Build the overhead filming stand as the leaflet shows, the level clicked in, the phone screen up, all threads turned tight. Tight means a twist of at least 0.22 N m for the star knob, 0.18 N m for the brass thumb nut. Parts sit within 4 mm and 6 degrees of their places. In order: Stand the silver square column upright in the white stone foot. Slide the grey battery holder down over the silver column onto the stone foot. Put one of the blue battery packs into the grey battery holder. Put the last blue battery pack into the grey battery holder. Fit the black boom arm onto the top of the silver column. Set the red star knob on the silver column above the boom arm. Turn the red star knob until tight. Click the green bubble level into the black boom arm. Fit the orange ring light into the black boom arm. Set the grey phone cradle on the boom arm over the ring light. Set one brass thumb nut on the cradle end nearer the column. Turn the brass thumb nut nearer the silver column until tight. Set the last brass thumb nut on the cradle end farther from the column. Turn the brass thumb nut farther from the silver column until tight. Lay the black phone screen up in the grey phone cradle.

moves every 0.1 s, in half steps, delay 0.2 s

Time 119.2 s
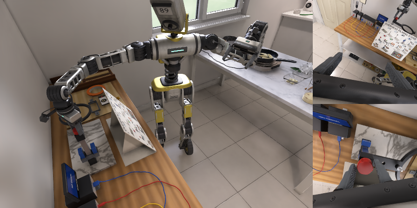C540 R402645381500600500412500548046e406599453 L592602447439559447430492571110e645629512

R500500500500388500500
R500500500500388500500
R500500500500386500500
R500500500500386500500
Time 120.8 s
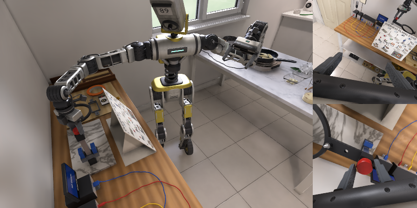C540 R402645381500600500594500467046e406598453 L592602447439559447430492571110e645629512

R500500500500500500492
hold
R500500500500500500492
hold
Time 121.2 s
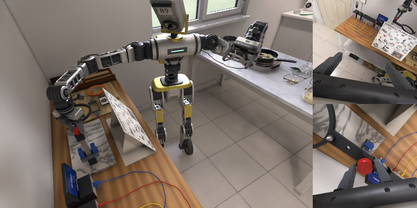C540 R402645381500600500598500478041e406598453 L592602447439559447430492571110e645629512

R499500498500502500492
hold
R500500500500508500500
R500500500500546500500
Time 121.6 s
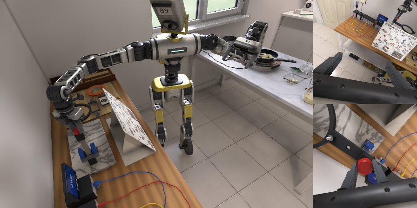C540 R402645381500600500598500478036e406598453 L592602447439559447430492571110e645629512

R500502500500588500500
R500502500501608502500
R500502500501612502500
R497502499501614502500
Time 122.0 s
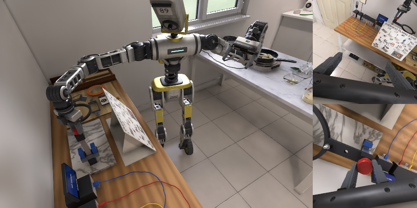C540 R402645381501600500590499456036e406598452 L592602447439559447430492571110e645629512

R498504501501614502500
R498504501501614502500
R498504501501614502500e501496502
R498504501501614502500
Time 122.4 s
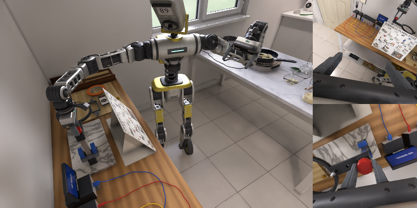C540 R402646381501600500519500402036e406599452 L592602447439559447430492571110e645629512

R498504501503614501500
R498504501503614501500
R498504501503614501500
R498504501503614501500
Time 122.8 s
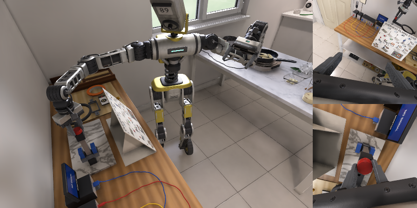C540 R402646381501600499449500414036e406598453 L592602447439559447430492571110e645629512

R498504501503614501500
R499504503503614501500
R501504502503614501500e500494500 Le502500499
R499504503503614501500
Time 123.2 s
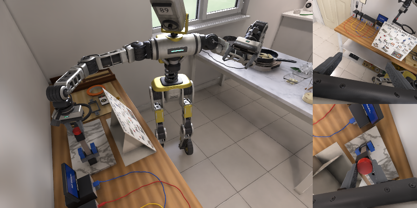C540 R402646381501600499401501490036e406599453 L592602447439559447430492571110e645629512

R498504501503614501500
R498504501503614501500
R501504502503614501500
R501504502503614501500
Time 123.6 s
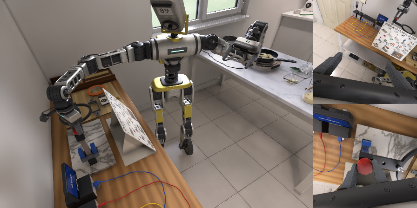C540 R402646381501600499426501567036e405598453 L592602447439559447430492571110e645629512

R498504501503614501500
R498504501502614499500
R501504502502614499500
R501504502502614499500
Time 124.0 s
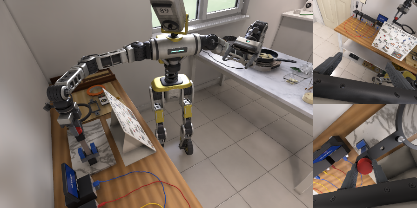C540 R402646381500600499499501600036e406599453 L592602447439559447430492571110e645629512

R500504500502614499500
R500504500502614499500e505496496
R500504500502606499500
R500504500502568499500
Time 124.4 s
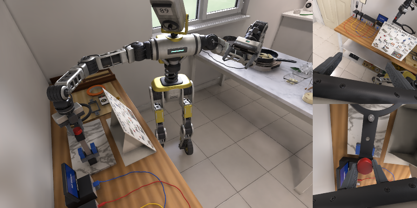C540 R402646381500600499574501568036e405599453 L592602447439559447430492571110e645629512

hold
hold
hold
R500500500503500501511
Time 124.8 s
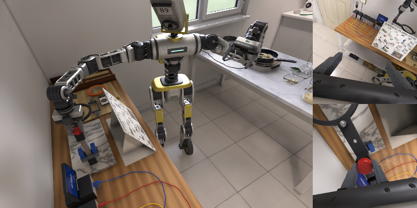C540 R402646381500600499597500523036e406599453 L592602447439559447430492571110e645629512

R500498500503492501500
R500496500500454500500
R500498500500412500500
R500500500500390500500
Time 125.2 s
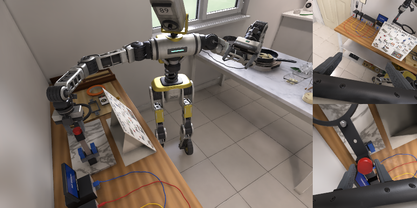C540 R401646381500600500597500525047e406599452 L592602447439559447430492571110e645629512

R500500500500386500500
R500500500500386500500
R500500500500386500500
R500500500500386500500
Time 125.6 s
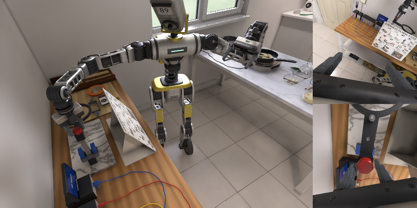C540 R401646381500600500557500582047e406599452 L592602447439559447430492571110e645629512

R500500500500386500500e498492501 Le502500499
R500500500500386500500
R500498500500386500500
R500500500500386500500
